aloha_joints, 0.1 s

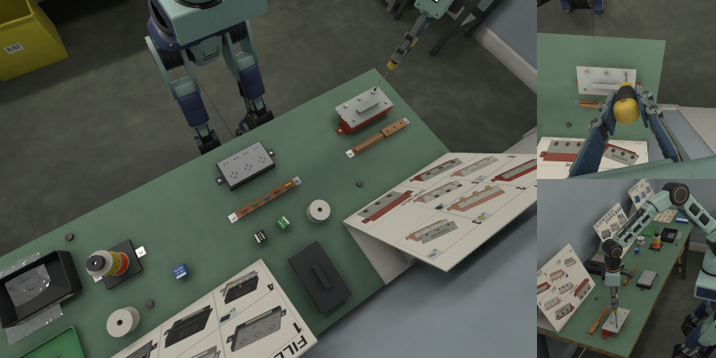R joints -29 37 21 90 -15 56 -144, 424 374 217, 1 0 -100, -31 95 0, 31. Torso joints 373. Base. Camera 681 -218 701, -26 21 -94, 52 85 5
[-0.512, 0.648, 0.358, 1.566, -0.265, 0.973, -2.507, 0.22, 0.373, 0.000, 0.000, 0.000]

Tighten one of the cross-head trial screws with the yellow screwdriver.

[-0.511, 0.655, 0.355, 1.571, -0.263, 0.959, -2.498, 0.18, 0.373, 0.000, 0.000, 0.000]
